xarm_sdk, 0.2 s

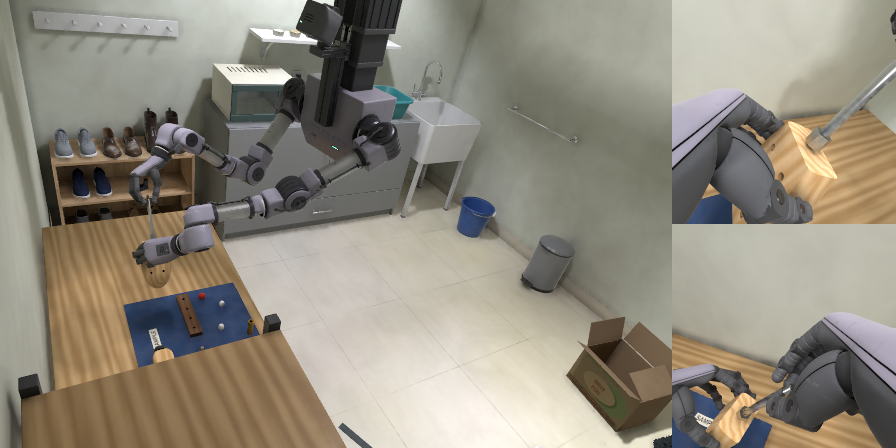R 673 -133 381, 13 50 -85, 98 -18 4, 16, tips 15 31 125, 22 62 125, 5 62 126, -11 41 63, -27 38 57. L 694 -52 246, -21 -65 -73, -96 29 2, 73, tips 14 -5 124, 25 -92 128, 5 -93 126, -15 -91 121, -31 -61 109. Base. Camera 1201 1080 1200, -64 -54 -54, -72 67 18
right.set_servo_cartesian([672.7, -133.2, 380.6, 177.2, -31.3, 81.0])
right.set_gripper_position(138)
right.move_thumb(14.7, 31.2, 124.6)
right.move_index(21.7, 61.6, 125.4)
right.move_middle(5.0, 62.1, 125.5)
right.move_ring(-11.5, 41.1, 62.8)
right.move_little(-27.1, 37.8, 57.4)
left.set_servo_cartesian([694.3, -51.9, 246.4, 178.7, -43.4, -106.2])
left.set_gripper_position(644)
left.move_thumb(13.9, -5.1, 124.4)
left.move_index(24.6, -92.4, 128.0)
left.move_middle(5.0, -93.3, 125.5)
left.move_ring(-14.8, -91.4, 121.5)
left.move_little(-31.0, -61.0, 109.1)
base.move(0.0, 0.0, 0.0)

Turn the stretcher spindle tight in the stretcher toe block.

right.set_servo_cartesian([672.5, -133.7, 380.8, 163.0, -27.1, 109.7])
right.set_gripper_position(137)
right.move_thumb(14.9, 31.4, 124.6)
right.move_index(22.1, 61.6, 125.4)
right.move_middle(5.0, 62.6, 125.5)
right.move_ring(-11.5, 40.2, 65.7)
right.move_little(-27.3, 38.0, 58.7)
left.set_servo_cartesian([695.0, -51.7, 247.4, 178.8, -43.4, -106.3])
left.set_gripper_position(512)
left.move_thumb(17.2, -41.1, 118.8)
left.move_index(23.7, -79.9, 129.6)
left.move_middle(5.0, -80.8, 125.1)
left.move_ring(-14.8, -88.3, 121.7)
left.move_little(-31.6, -61.9, 109.6)
base.move(0.0, 0.1, 0.0)
